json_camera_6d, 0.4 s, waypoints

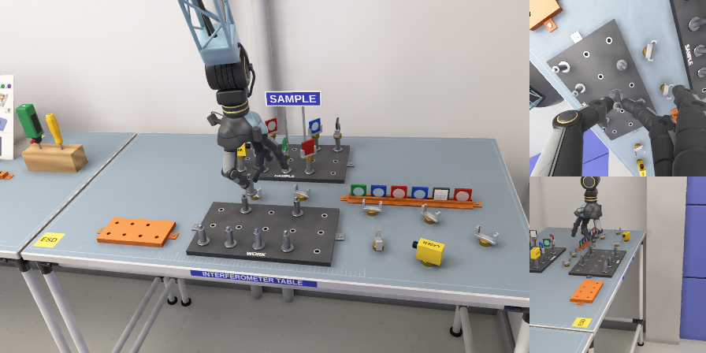R -37 1 1144, 14 82 55, 69 -48 54, 10, tips 0 -18 176, 30 99 175, 0 15 178, -30 94 176. Base. Camera 737, -10 -85 -52
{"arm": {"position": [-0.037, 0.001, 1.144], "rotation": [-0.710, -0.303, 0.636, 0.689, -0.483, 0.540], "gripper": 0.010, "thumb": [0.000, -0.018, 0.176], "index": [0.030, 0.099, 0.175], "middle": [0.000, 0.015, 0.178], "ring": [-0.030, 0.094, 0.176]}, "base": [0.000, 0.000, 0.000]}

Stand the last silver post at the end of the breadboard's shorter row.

{"arm": {"position": [0.108, -0.010, 1.139], "rotation": [-0.710, -0.305, 0.635, 0.689, -0.487, 0.537], "gripper": 0.000, "thumb": [0.000, -0.005, 0.170], "index": [0.030, 0.098, 0.175], "middle": [0.000, -0.006, 0.169], "ring": [-0.030, 0.094, 0.176]}, "base": [0.000, 0.000, 0.000]}
